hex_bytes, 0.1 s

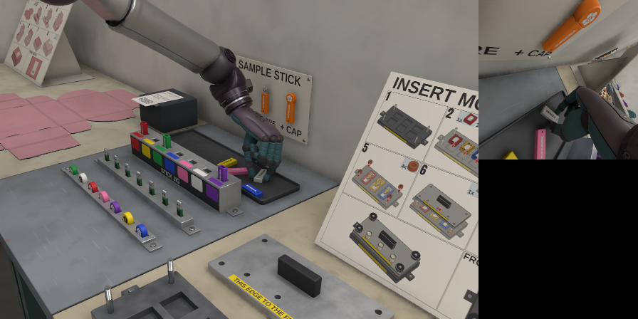R 47 428 854, -10 97 -24, 91 -1 -41, 7, tips 15 31 124, 15 62 126, 6 44 74, -10 40 66, -21 39 60. Base. Camera 447, 0 42 91, 100 -1 0

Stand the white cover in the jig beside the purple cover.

7FC8037FB800800800FFF7FF80D7FA800800800800800800800800800800800800800800800
